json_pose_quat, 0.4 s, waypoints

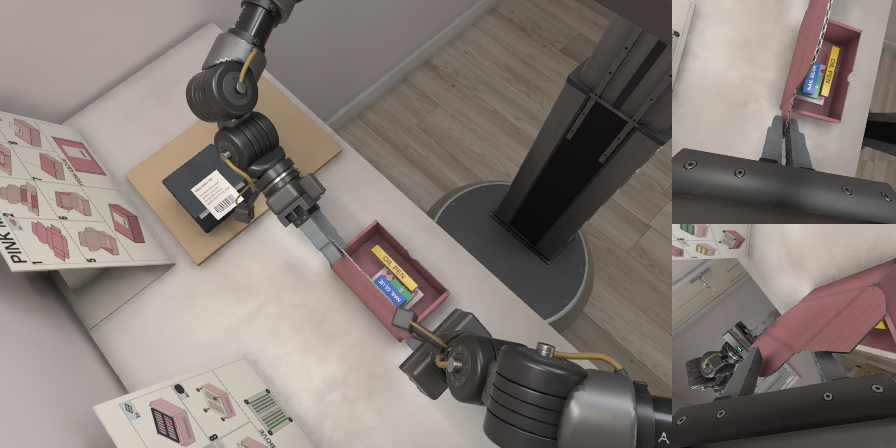R 522 -121 171, 0 91 -41, -41 -37 -83, 58. L 522 56 129, -1 -42 -91, -100 -2 2, 6. Base. Camera 658 107 864, -22 -34 -91, -74 67 -7
{"right": {"position": [0.522, -0.121, 0.171], "rotation": [0.531, -0.820, 0.178, 0.114], "gripper": 0.058}, "left": {"position": [0.522, 0.056, 0.129], "rotation": [0.159, 0.700, -0.680, 0.147], "gripper": 0.006}, "base": [0.000, 0.000, 0.000]}

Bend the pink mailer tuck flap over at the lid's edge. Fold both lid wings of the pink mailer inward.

{"right": {"position": [0.510, -0.121, 0.161], "rotation": [0.544, -0.839, -0.003, -0.002]}, "left": {"position": [0.522, 0.056, 0.130], "rotation": [0.159, 0.700, -0.680, 0.148], "gripper": 0.003}}
